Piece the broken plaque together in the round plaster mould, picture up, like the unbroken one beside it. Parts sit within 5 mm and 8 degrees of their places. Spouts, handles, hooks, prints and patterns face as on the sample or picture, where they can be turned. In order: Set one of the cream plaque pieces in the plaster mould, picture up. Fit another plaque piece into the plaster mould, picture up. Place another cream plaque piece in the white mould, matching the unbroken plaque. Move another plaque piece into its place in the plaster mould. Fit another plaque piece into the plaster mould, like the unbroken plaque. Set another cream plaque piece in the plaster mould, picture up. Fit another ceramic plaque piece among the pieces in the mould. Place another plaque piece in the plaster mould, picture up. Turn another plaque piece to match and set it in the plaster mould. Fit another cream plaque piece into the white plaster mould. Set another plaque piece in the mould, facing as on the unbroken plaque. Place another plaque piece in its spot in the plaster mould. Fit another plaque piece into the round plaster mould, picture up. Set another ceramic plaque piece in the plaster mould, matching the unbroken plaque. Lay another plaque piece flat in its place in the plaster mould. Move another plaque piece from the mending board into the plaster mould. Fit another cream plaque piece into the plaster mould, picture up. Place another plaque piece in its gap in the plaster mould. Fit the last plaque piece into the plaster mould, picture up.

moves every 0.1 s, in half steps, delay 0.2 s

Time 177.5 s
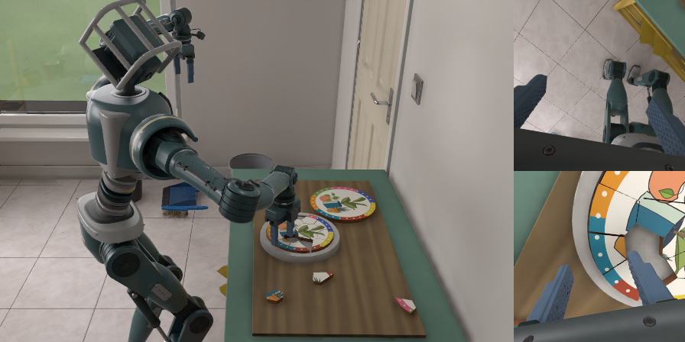C529 R522752592500600500566500575060e492679528 L436673735500600500549500413110e369646756

R482500378498468501500e411462448
R483500375498466501500e410466460
R484502379500468500500e415466469
R484506390498470501500e432472480
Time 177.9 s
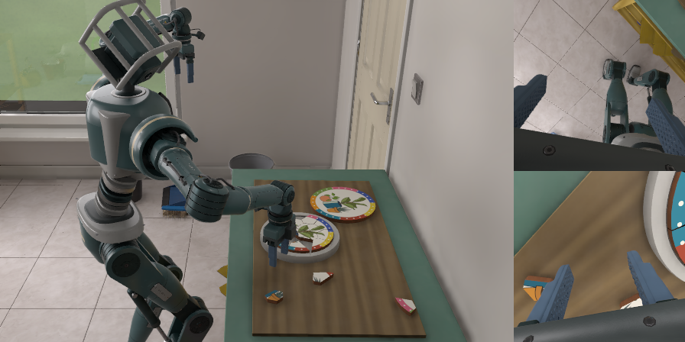C529 R518752567500600500547500588060e474671515 L436673735500600500549500413110e369646756

R489508417498478501500
R494510451500486500500
R497508477
R499504494498498501500
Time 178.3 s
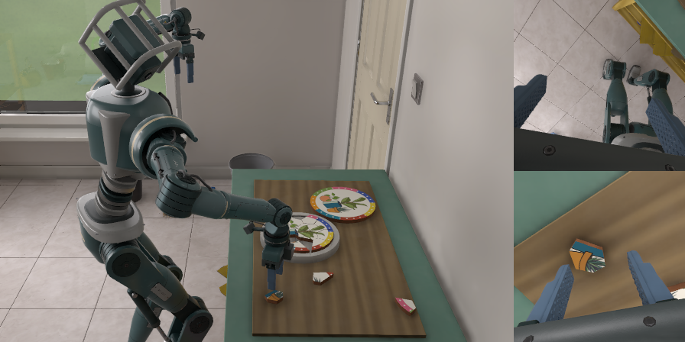C529 R516753545500600500530500595060e459665510 L436672735500600500549500413110e369646756

hold
hold
R500500500
R499508498500500500495
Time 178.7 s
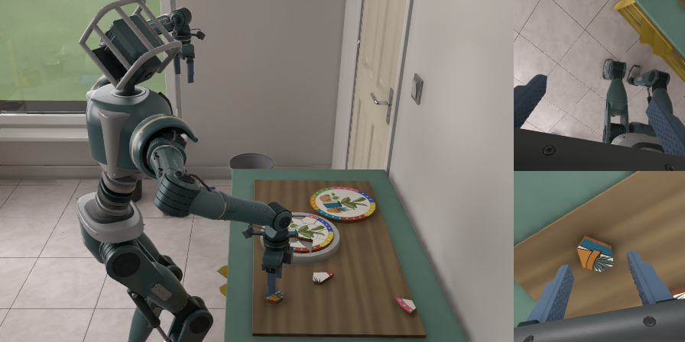C529 R515754544500600500528500596060e458664510 L436672735500600500549500413110e369646756

R499522494500502500500
R499532494500502500497
R498534496
R499528498500502500497
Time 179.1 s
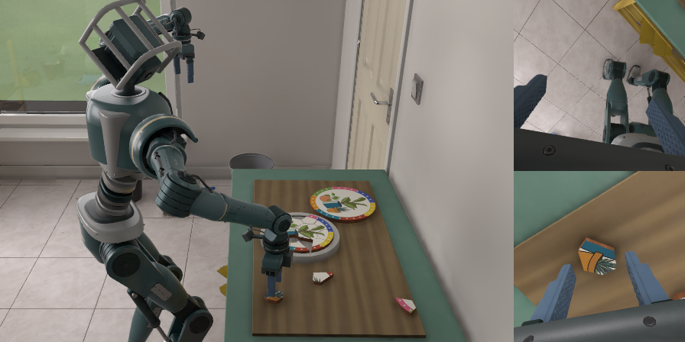C529 R515758543500600500529500596052e459665510 L436672735500600500549500413110e369646756

R500518500
R500508500
hold
hold
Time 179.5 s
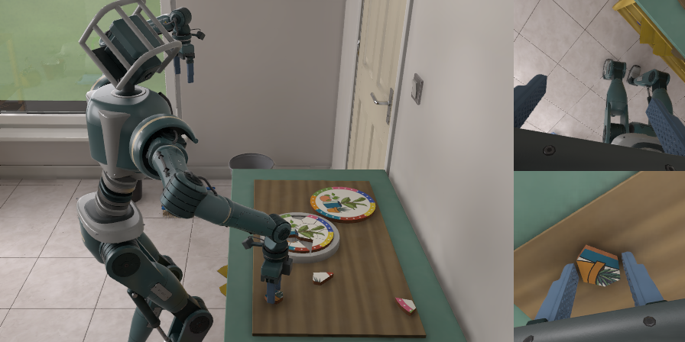C529 R515763543500600500530500595049e462666511 L436672735500600500549500413110e369646756

R500500500500500500486
hold
hold
hold
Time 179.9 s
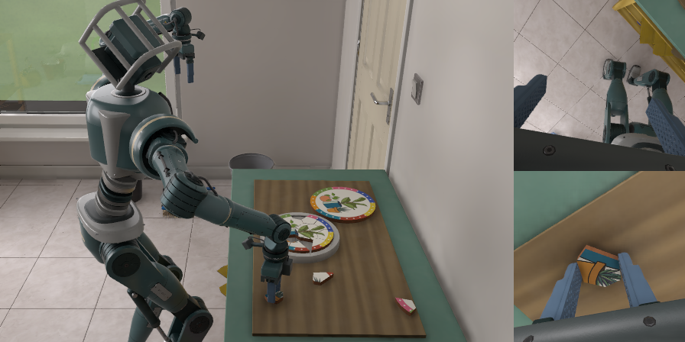C529 R515763543500600500530500595041e462666511 L436672735500600500549500413110e369646756

R500500500500500500493
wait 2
R500488500500500500504
R500474500
R501454506
R503442519500504500500e482498496
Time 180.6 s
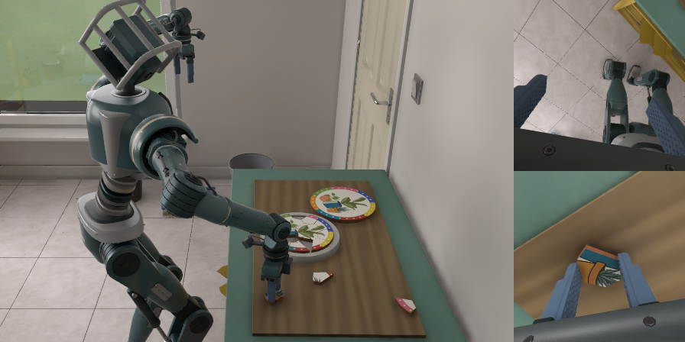C529 R515761543500600500530500595041e461665511 L436672735500600500549500413110e369646756

R510456544500512500500e504510500
R519478574502518499500
R526494599500522500500
R530500614500526500500
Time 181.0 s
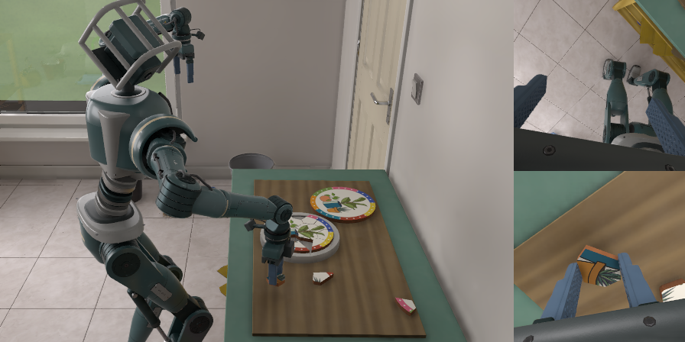C529 R517751550500600500535500594041e459665510 L435672735500600500549500413110e369646756

R530500618502526499500
R529500616502526499500
R529500616500528500500
R529500616500528500500
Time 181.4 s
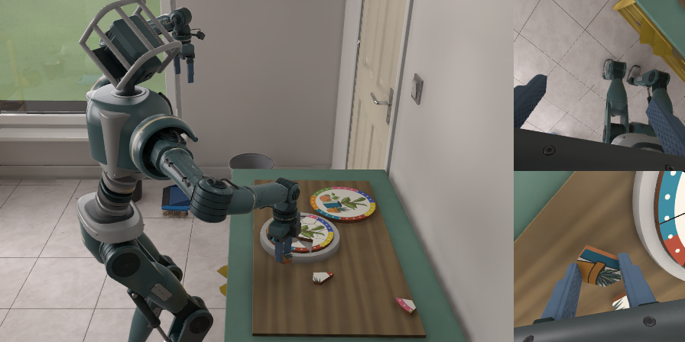C529 R523751574500600500552500585041e476672517 L436672735500600500549500413110e369646756

R526502607502524499500
R523506592502522499500
R514510560502516499500e541510546
R508510532e521504527
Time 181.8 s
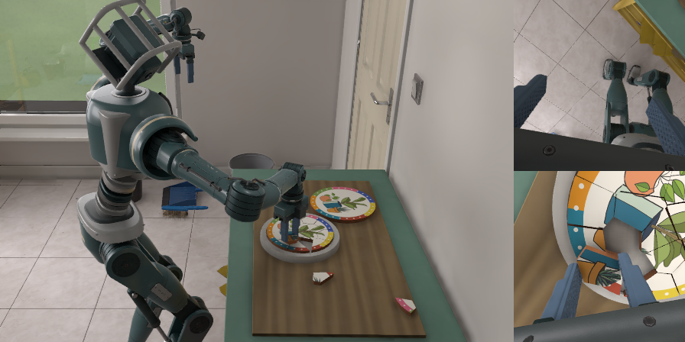C529 R529751599500600500568500574041e495681531 L436672735500600500549500413110e369646756

R503506510500502500500
hold
hold
hold
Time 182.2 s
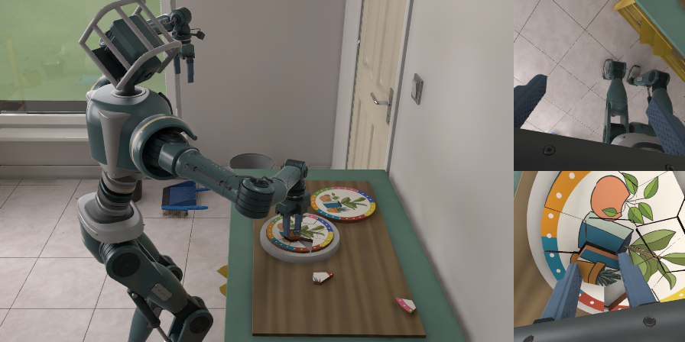C529 R530753605500600500572500570041e501683538 L436672735500600500549500413110e369646756

R500500500
R500504500
R500506500
R500508500
R500508500
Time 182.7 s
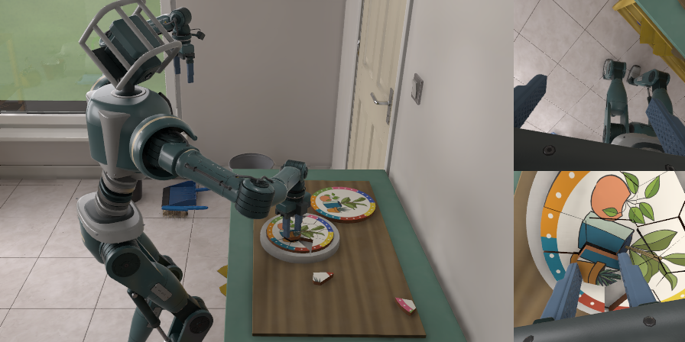C529 R530754605500600500572500570041e501683538 L436672735500600500549500413110e369646756

R500508500
R500508500
R500508500
R500508500
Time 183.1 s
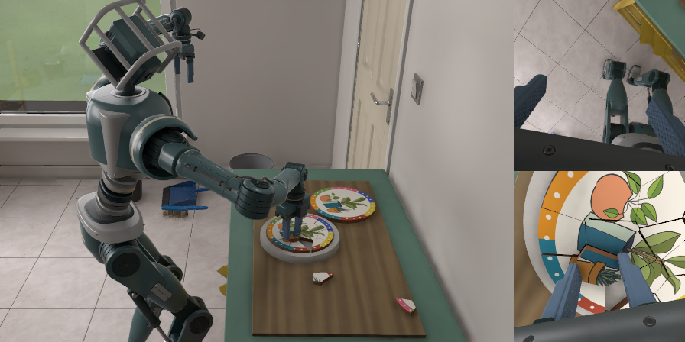C529 R530756605500600500572500570041e501683538 L436672735500600500549500413110e369646756

hold
hold
hold
R500500500500500500510
R500500500500500500505
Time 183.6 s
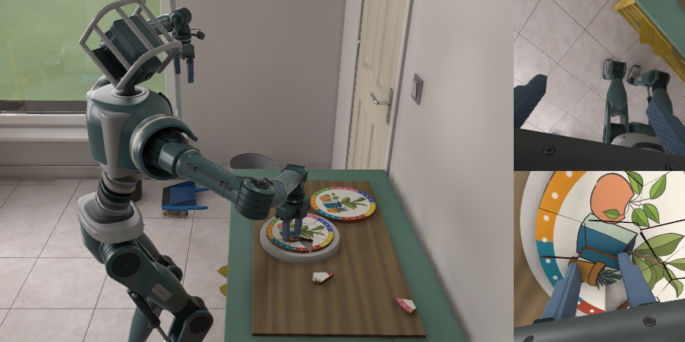C529 R530757605500600500572500570041e501684538 L436672735500600500549500413110e369646756

hold
hold
R500496500
R500486500
